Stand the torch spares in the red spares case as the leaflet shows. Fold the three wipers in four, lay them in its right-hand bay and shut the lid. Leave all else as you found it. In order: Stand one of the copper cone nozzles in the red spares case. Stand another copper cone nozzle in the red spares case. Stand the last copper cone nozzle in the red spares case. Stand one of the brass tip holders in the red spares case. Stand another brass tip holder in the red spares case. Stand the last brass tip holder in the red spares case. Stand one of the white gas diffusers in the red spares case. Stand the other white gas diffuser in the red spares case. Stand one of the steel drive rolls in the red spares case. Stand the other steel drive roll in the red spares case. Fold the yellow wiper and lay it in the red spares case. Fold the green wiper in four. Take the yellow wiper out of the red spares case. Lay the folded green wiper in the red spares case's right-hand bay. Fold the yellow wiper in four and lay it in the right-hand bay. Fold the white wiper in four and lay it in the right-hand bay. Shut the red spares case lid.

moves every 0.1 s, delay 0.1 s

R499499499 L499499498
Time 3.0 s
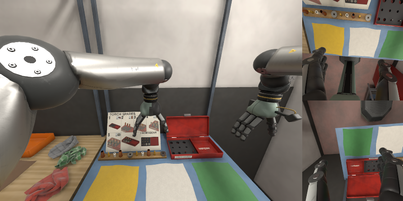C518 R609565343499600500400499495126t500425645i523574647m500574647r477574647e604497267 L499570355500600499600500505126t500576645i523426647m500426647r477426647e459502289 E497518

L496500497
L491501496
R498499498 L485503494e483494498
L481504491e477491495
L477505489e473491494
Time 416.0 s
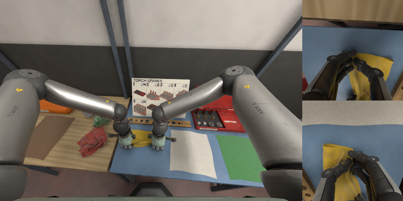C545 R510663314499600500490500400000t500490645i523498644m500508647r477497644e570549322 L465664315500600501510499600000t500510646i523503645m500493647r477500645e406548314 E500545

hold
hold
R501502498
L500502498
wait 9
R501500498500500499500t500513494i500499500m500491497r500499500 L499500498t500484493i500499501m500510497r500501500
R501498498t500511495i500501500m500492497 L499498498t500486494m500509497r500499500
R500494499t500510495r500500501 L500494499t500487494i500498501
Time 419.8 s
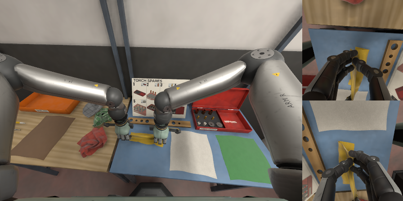C545 R513643316501600500490500400000t500492645i523500645m500509648r477499646e576535319 L464644320500600500509500600000t500509646i523503644m500491648r477499646e402534309 E500545

R501492495498500500500e502493498 L500492496
R501490495 L500490495498500500500
R500487493498501500500 L500487493
R500485492497501501500 L500485493498500501500
R500483492497500501500 L500483492497500501500
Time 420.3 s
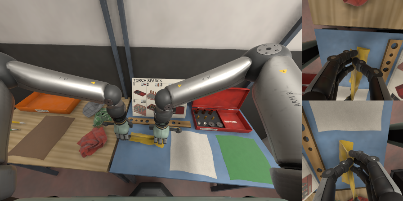C545 R512638313501600496490497401000t500492645i523500645m500509648r477499646e578531318 L464638318500600497509503600000t500509646i523503644m500491648r477499646e401531308 E500545

R500483491497500500500 L501482491496500500500
R500482491497500500500 L500481491496500500500
R500482491497500501500 L500482492497500501500
R499482490496500501500 L500482491497500501500
R500483490496500500500 L501483490496500500500
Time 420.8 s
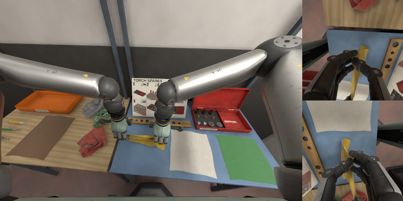C545 R512628309499600491490491401000t500492645i523500645m500509648r477499646e581526316 L464629313499600491510509599000t500509646i523503644m500491648r477499646e400526305 E500545

R500483490496500500500 L500483489496500500500e499489495
R499484488496500501500 L500484489497500501500
R499484487497500501500 L500484488497500501500m500509497
R499485487497500500500 L500485487496500500500
R499485486496500500500 L500485486496500500500
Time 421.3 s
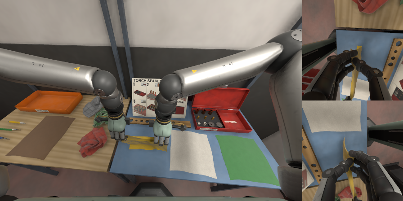C545 R512620303498599484490484402000t500492645i523500645m500509648r477498646e582523314 L463620307498599484510516598000t500508646i523503644m500491648r477499646e398521302 E500545

R499486485496500500500e502492496 L499486485497500501500
R500487486497500500500 L499487486497500501500
R500489487497500501500 L500489487497500500500
R500491488497500501500 L500490488497500500500
R500492490497500500500 L500492490497500500500
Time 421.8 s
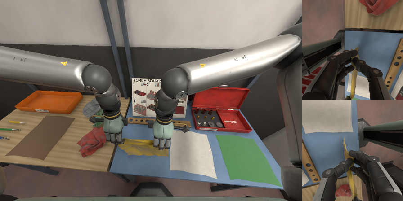C545 R511613296498598478490478403000t500492645i523500645m500509648r477498646e584520312 L463613300498598479510521597000t500508646i523503644m500491648r477499646e396518300 E500545

R499493493 L500494492
R499495495499500500500 L500496494499500500500
R500498496
hold
L501499499
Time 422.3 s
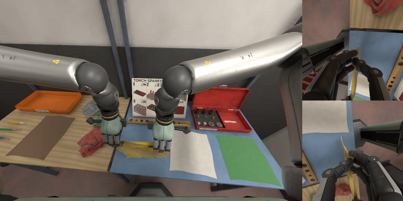C545 R511610293498597476490476403000t500492645i523500645m500509648r477498646e585519312 L463611298498597476510524597000t500508646i523503644m500491648r477499646e396518299 E500545

hold
hold
hold
hold
hold
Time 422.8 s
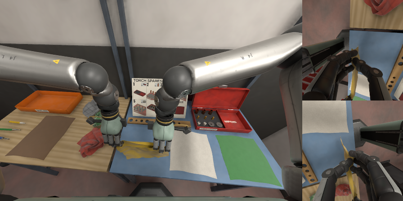C545 R511611293498597476490476403000t500492645i523500645m500509648r477498646e584519312 L463611298498597476510524597000t500508646i523503644m500491648r477499646e396518299 E500545

hold
hold
hold
hold
hold
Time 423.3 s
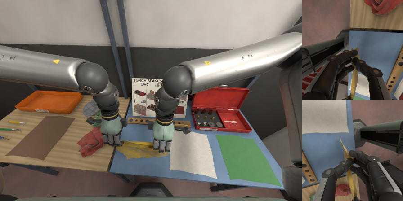C545 R511611293498597476490476403000t500492645i523500645m500509648r477498646e584519312 L463611298498597476510524597000t500508646i523503644m500491648r477499646e396518299 E500545

hold
R500500500 L500500500
R500502501 L500502501
R500504502 L500504502
R500505503501500500500 L500505503
R500506505 L499505505501500500500
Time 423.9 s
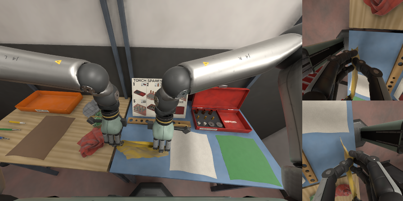C545 R511612294498597476490476403000t500492645i523500645m500509648r477498645e584520312 L463612299498597476510524597000t500508646i523503644m500491648r477499646e396519300 E500545

R499506505501500500500 L499506505
R499507506502500500500 L499508506502500500500
R499509507 L499509507
R500510508 L500510508
R500511509501500500500 L500511509501500501500e506503506
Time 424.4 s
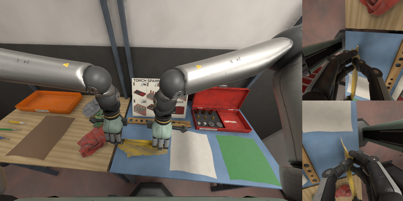C545 R510616298498598478490478403000t500492645i523500645m500509648r477498645e582523314 L462617303498598478510522597000t500508646i523503644m500491648r477499646e397521302 E500545

R500512511502500500500 L500511511502500500500e506503505
R500512511 L500511511
R500511510502500500500 L500511510501500500500
R501512510 L501512511
R502512511 L501512511502500500500
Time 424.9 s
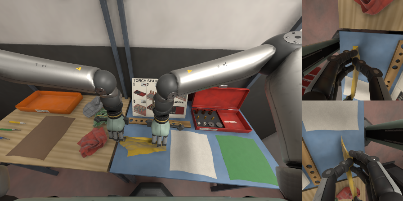C545 R510623304498598480490480402000t500492645i523500645m500509648r477498645e580526316 L462624309498598479510521597000t500508646i523503644m500491648r477499646e399524305 E500545

R502511512 L502512511
R502511511501500500500 L502511511
R501512511 L501511511
R501512511502500500500 L501511510501500500500
R502511511 L501511511
